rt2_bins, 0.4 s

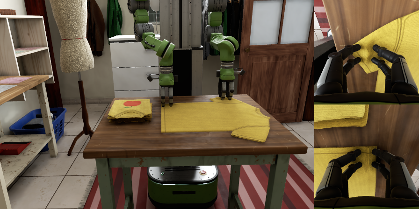R 329 -93 796, 0 0 -100, -100 -1 0, 24, tips 18 -20 146, 18 20 146, -18 20 146, -18 -20 146. L 254 205 796, 0 0 -100, 100 0 0, 27, tips 18 21 147, 18 -22 147, -18 -23 146, -18 21 146. Base. Camera 1450 -105 1182, -94 -3 -33, -2 100 -3

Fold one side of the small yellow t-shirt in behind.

0 133 128 128 128 128 128 233 128 132 128 128 125 128 128 124 128 128 131 128 133 129 128 128 128 128 230 128 123 128 128 132 128 128 130 128 128 124 128 128 128 128
